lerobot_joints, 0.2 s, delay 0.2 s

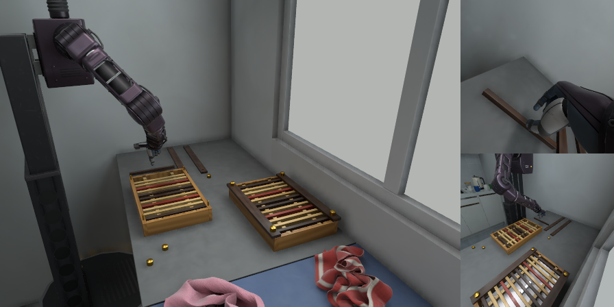R joints 37 47 -95 101 69 -16 -35, 299 -53 54, 1 14 -99, 15 98 14, 11, tips 12 23 104, 13 55 105, 5 37 62, -8 33 55, -18 33 50. Torso joints 849. Base. Camera -52 -1330 614, 47 80 -38, 86 -51 -1
{"j1.pos": 36.7, "j2.pos": 46.5, "j3.pos": -95.0, "j4.pos": 100.5, "j5.pos": 68.8, "j6.pos": -16.3, "j7.pos": -35.4, "grip.pos": 13, "thumb_x.pos": 12.3, "thumb_y.pos": 22.9, "thumb_z.pos": 104.3, "index_x.pos": 12.8, "index_y.pos": 55.3, "index_z.pos": 104.9, "middle_x.pos": 5.3, "middle_y.pos": 36.8, "middle_z.pos": 61.7, "ring_x.pos": -8.0, "ring_y.pos": 33.3, "ring_z.pos": 55.0, "little_x.pos": -17.9, "little_y.pos": 32.5, "little_z.pos": 49.9, "t1.pos": 849.4, "forward.pos": 0.0, "left.pos": 0.0, "turn_left.pos": 0.0}

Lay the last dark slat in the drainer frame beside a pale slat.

{"j1.pos": 36.9, "j2.pos": 45.5, "j3.pos": -96.4, "j4.pos": 98.3, "j5.pos": 71.2, "j6.pos": -14.2, "j7.pos": -38.1, "grip.pos": 13, "thumb_x.pos": 12.2, "thumb_y.pos": 23.0, "thumb_z.pos": 104.3, "index_x.pos": 12.6, "index_y.pos": 55.1, "index_z.pos": 104.9, "middle_x.pos": 5.6, "middle_y.pos": 36.5, "middle_z.pos": 61.6, "ring_x.pos": -8.0, "ring_y.pos": 33.3, "ring_z.pos": 55.1, "little_x.pos": -17.6, "little_y.pos": 32.4, "little_z.pos": 49.6, "t1.pos": 849.3, "forward.pos": 0.0, "left.pos": 0.0, "turn_left.pos": 0.0}
